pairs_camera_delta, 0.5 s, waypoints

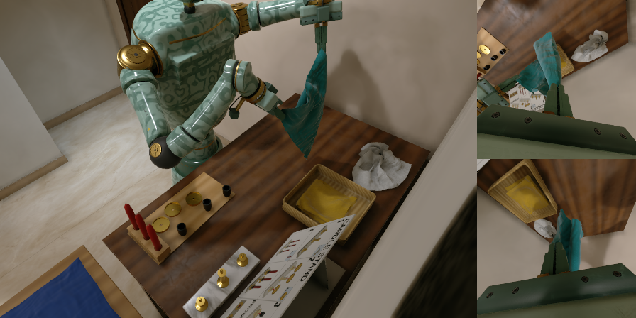R 127 -134 913, 62 39 68, -52 -45 73, 2. L 247 -330 892, 15 88 44, 99 -11 -11, 2. Base. Camera 897, -2 -69 -72

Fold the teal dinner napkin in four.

R: position x=-19 y=+3 z=-31 rotation rx=-8.2 ry=-13.0 rz=+5.6 grip=-2 | L: position x=+17 y=+16 z=+42 rotation rx=+6.6 ry=+15.5 rz=+13.5 grip=+1 | base forward=+0 left=+0 turn_left=+0.0
